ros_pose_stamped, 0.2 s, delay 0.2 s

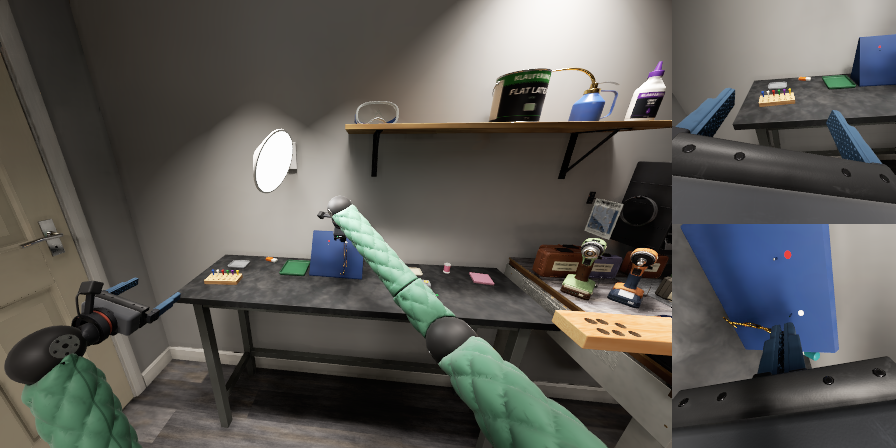R 1046 75 185, 61 -2 -79, 79 -8 61, 3. L 611 543 190, 100 1 -7, -1 -95 -30, 110. Camera 155 13 540, 95 10 -31, 10 -99 0
right_pose: {position: {x: 1.0464, y: 0.0753, z: 0.1850}, orientation: {x: 0.697, y: 0.641, z: 0.230, w: 0.225}}
right_gripper: {position: 0.0032}
left_pose: {position: {x: 0.6108, y: 0.5432, z: 0.1900}, orientation: {x: -0.724, y: 0.108, z: -0.672, w: 0.110}}
left_gripper: {position: 0.1100}

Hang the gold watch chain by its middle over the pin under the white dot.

right_pose: {position: {x: 1.0582, y: 0.0738, z: 0.1841}, orientation: {x: 0.680, y: 0.652, z: 0.231, w: 0.241}}
right_gripper: {position: 0.0000}
left_pose: {position: {x: 0.6106, y: 0.5428, z: 0.1903}, orientation: {x: -0.724, y: 0.108, z: -0.673, w: 0.110}}
